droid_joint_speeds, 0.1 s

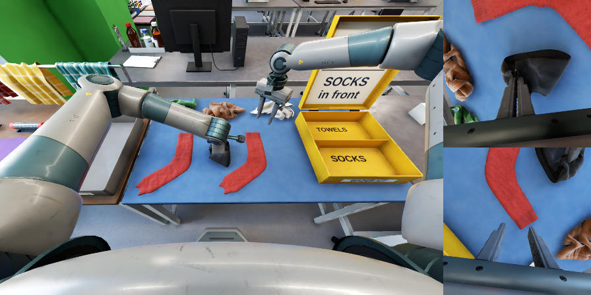R joints 106 34 -117 97 -79 70 -81, 634 -198 172, 1 0 -100, 65 76 1, 48. L joints 84 17 -108 117 -132 83 19, 562 11 67, 46 0 -89, -89 0 -46, 4. Torso joints 736. Base. Head 0 54. Camera 129 -1 651, 58 0 -82, 0 -100 0

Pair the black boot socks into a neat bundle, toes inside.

[0.00, 0.00, 0.00, 0.00, 0.00, 0.00, 0.00, 0.62, -0.10, -0.10, -0.23, 0.20, -0.50, 0.25, 0.37, 0.98, 0.000, 0.000, 0.000, 0.00, 0.00, 0.00]
